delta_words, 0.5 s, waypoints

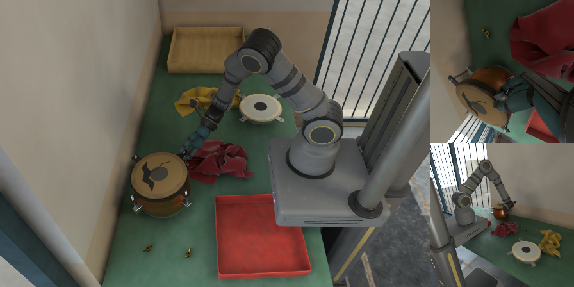R -113 786 705, -65 -2 -76, -3 100 0, 11, tips 13 33 105, 18 56 106, 3 56 106. Base. Camera 945, 0 73 69, 100 0 0

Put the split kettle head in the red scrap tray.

R right 1 up 1 away 1 tipnear 12 ccw 1 tipleft 14 close 11t508544464i498465480m501480491 B500500500
